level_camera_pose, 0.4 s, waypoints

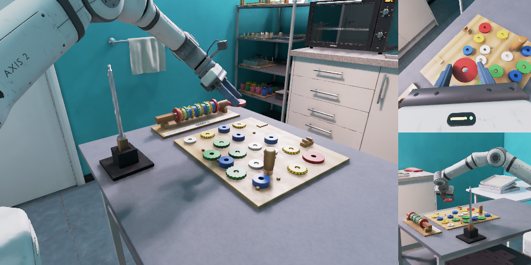R 107 243 775, 69 70 -16, -23 1 -97, 55. Base. Camera 389, -2 42 91, 100 4 0
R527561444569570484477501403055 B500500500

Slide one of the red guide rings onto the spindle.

R501535433565571473462500407045
